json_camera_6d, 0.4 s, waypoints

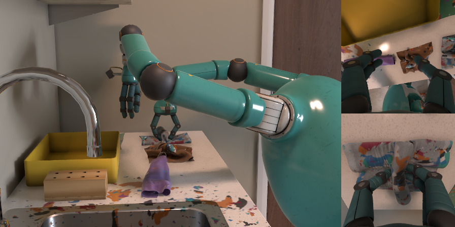R -22 90 1645, -1 98 17, -98 2 -18, 26, tips 0 -22 145, 12 21 146, -12 21 146. L -122 -9 1347, 0 98 19, 22 -18 96, 70, tips 0 44 146, 12 -43 147, -12 -43 147. Base. Camera 412, -1 -98 -18
{"right": {"position": [-0.022, 0.090, 1.645], "rotation": [0.178, 0.173, -0.969, -0.984, 0.019, -0.178], "gripper": 0.026, "thumb": [0.000, -0.022, 0.145], "index": [0.012, 0.021, 0.146], "middle": [-0.012, 0.021, 0.146]}, "left": {"position": [-0.122, -0.009, 1.347], "rotation": [-0.976, -0.040, 0.212, 0.216, -0.184, 0.959], "gripper": 0.070, "thumb": [0.000, 0.044, 0.146], "index": [0.012, -0.043, 0.147], "middle": [-0.012, -0.043, 0.147]}, "base": [0.000, 0.000, 0.000]}

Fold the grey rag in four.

{"right": {"position": [-0.022, 0.093, 1.646], "rotation": [0.179, 0.172, -0.969, -0.984, 0.024, -0.178], "gripper": 0.000, "thumb": [0.000, -0.007, 0.140], "index": [0.012, 0.009, 0.143], "middle": [-0.012, 0.008, 0.143]}, "left": {"position": [-0.123, -0.009, 1.347], "rotation": [-0.976, -0.040, 0.212, 0.216, -0.184, 0.959], "gripper": 0.070, "thumb": [0.000, 0.044, 0.146], "index": [0.012, -0.043, 0.147], "middle": [-0.012, -0.043, 0.147]}, "base": [0.000, 0.000, 0.000]}
